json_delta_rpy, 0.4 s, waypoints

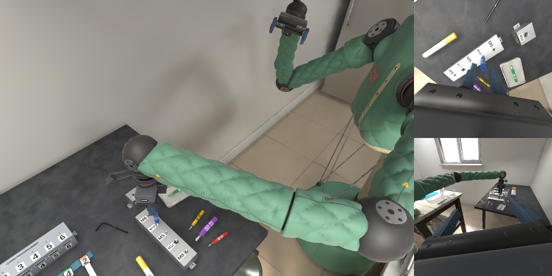R 513 -55 365, 23 97 -7, 95 -21 22, 110. L 876 583 124, 1 0 -100, 12 -99 0, 29. Camera 661 1010 798, 11 -73 -68, -99 -14 -1

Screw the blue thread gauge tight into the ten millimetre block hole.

{"right": {"position": {"x": -0.5, "y": -0.5, "z": 0.2}, "rotation": {"roll": 0.1, "pitch": -0.1, "yaw": 0.0}}, "left": {"position": {"x": -46.0, "y": -20.5, "z": 65.8}, "rotation": {"roll": 5.3, "pitch": -11.3, "yaw": -0.5}, "grip": 0.65}}
